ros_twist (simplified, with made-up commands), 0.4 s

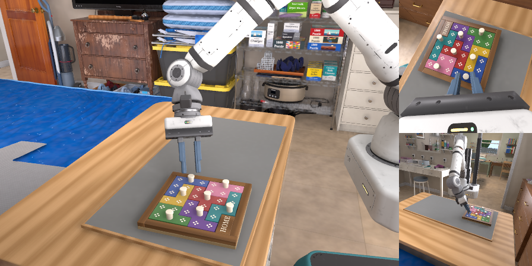R 595 180 61, -14 49 -86, 96 26 -1, 22. Camera 475 838 462, 13 -90 -42, -99 -15 0

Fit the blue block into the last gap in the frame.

twist: {linear: {x: 0.012, y: -0.042, z: 0.154}, angular: {x: 0.00, y: 0.00, z: 0.00}}
gripper: {position: 0.070}
